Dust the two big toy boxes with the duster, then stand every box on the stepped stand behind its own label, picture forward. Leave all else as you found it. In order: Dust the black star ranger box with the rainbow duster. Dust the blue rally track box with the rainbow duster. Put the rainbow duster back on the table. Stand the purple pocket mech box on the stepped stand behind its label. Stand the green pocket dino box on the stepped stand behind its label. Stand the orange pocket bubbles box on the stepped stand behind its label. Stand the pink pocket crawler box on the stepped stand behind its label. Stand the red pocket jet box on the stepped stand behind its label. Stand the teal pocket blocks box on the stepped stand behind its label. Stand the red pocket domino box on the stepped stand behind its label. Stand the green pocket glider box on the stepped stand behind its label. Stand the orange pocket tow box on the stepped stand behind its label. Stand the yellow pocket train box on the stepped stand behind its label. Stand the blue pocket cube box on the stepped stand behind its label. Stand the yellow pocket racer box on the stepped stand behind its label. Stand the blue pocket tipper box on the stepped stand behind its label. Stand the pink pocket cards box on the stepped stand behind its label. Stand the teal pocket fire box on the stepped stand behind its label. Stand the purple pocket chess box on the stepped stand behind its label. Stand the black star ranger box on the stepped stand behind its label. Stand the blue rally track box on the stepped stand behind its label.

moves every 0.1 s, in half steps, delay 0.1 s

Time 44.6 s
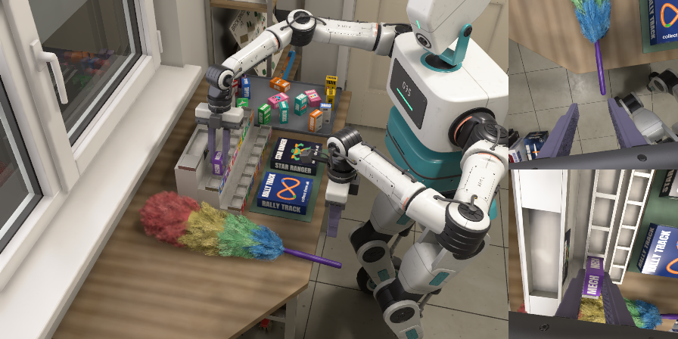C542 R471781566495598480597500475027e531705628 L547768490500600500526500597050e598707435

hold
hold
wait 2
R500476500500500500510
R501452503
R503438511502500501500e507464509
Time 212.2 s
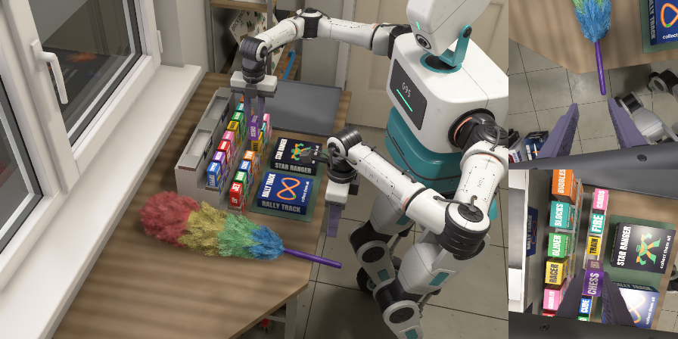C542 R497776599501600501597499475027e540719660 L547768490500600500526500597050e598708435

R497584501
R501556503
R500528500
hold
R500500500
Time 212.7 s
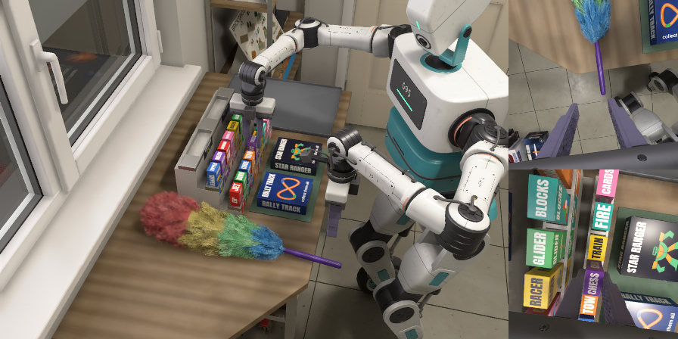C542 R497792599500600500597500475027e541727659 L547768490500600500526500597050e598708435

hold
hold
R500508500
R500516500
R500520500
R500518500
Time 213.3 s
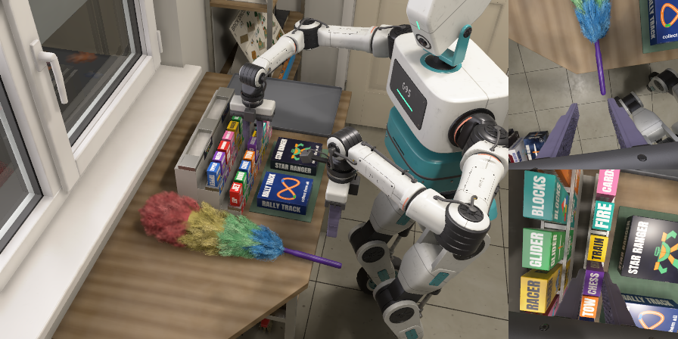C542 R497795599500600500597500475027e541728659 L547768490500600500526500597050e598708435

R500516500
R500514500
R500510500
hold
hold
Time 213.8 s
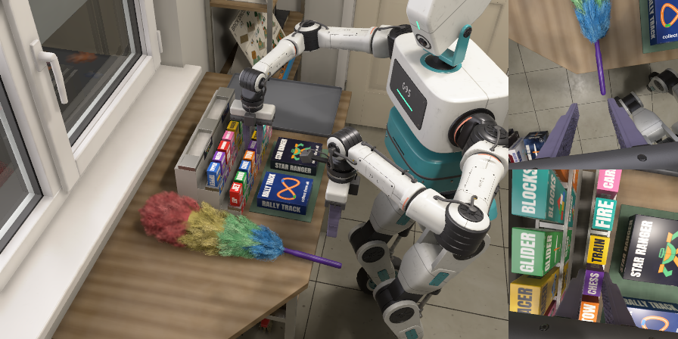C542 R497798599500600500597500475027e541729659 L547768490500600500526500597050e598708435

R500500500500500500511
hold
hold
hold
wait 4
R500484500
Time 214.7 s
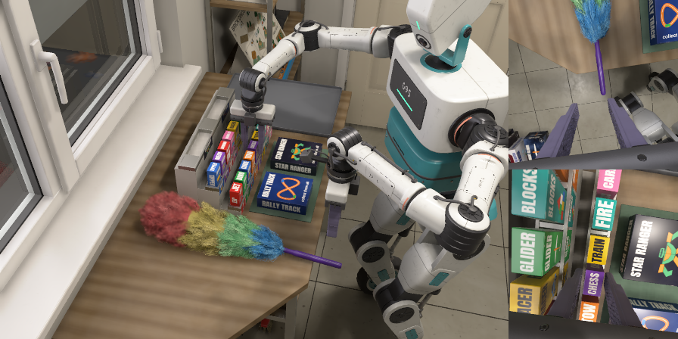C542 R497798599500600500597500475038e541729659 L547768490500600500526500597050e598708435

R500464500
R500442500
R500428500
R500422500
R500426500
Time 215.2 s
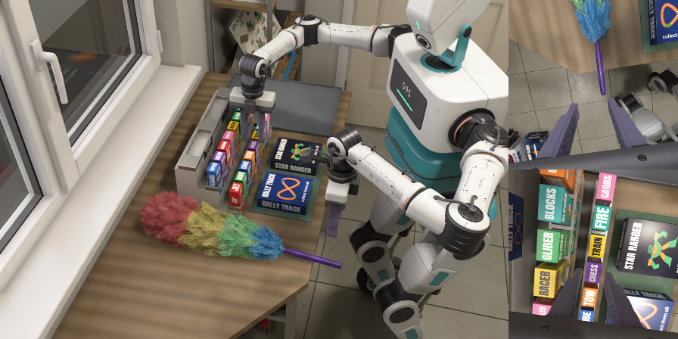C542 R497786599500600500597500475038e541725659 L547768490500600500526500597050e598708435

R500444500
R500462500
R500482500
R500494500
hold
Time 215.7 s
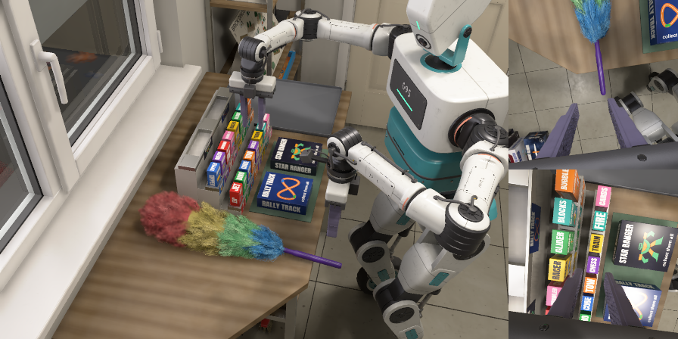C542 R497773599500600500597500475038e540720659 L547768490500600500526500597050e598708435

hold
R503482499499482495540
R505466499496466491540
R513470501496460488540e498482496
R524488503494458487540e501476505
R544512505492452486540
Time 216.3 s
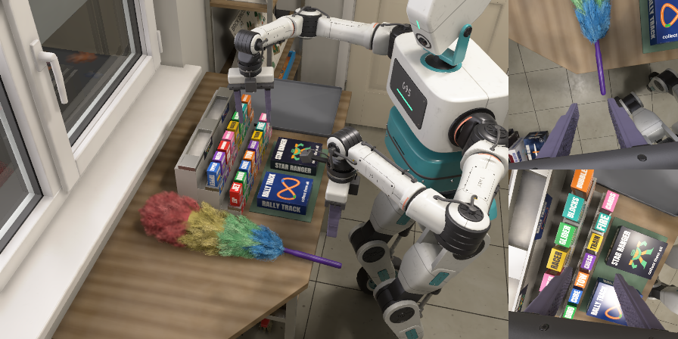C542 R499768599508600498600492499080e539717657 L547768490500600500526500597050e598707435

R560530508489444484538
R568540511484438484500
R573542511480436483500
R575542510478434482500
R574542509475436483500
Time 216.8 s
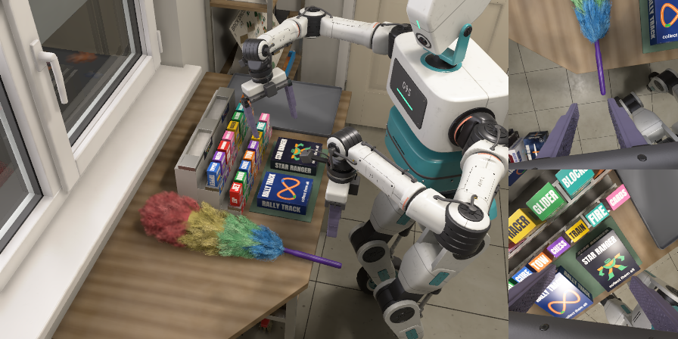C542 R517777601525597493582483554128e544721665 L547768490500600500526500597050e598707435

R571542510474438485500
R567542510472440485500
R548550505470442484500
R528560503470446487500
R512556500481464493500
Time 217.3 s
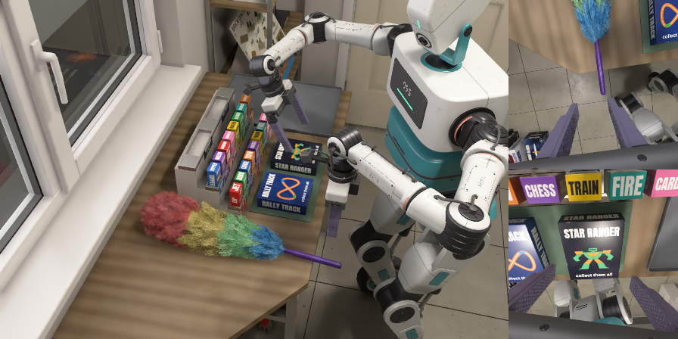C542 R533789604544589488537494593128e549729671 L547768490500600500526500597050e598707435

R503542499492484498500
R500522500
R500508500500500500500
hold
hold
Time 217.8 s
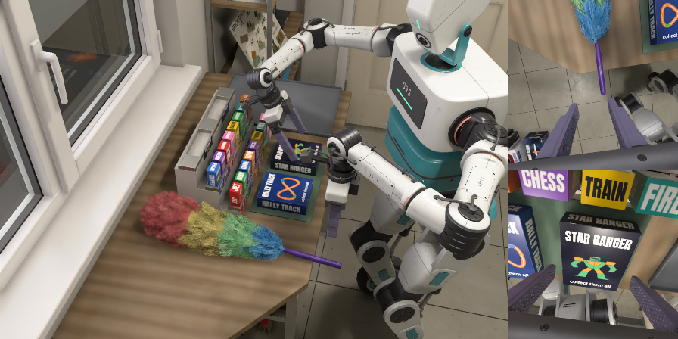C542 R534797603547587488525500597128e550733669 L547768490500600500526500597050e598707435

R500516500e500498500
R499532502
R499544502
R501548498
R499542497
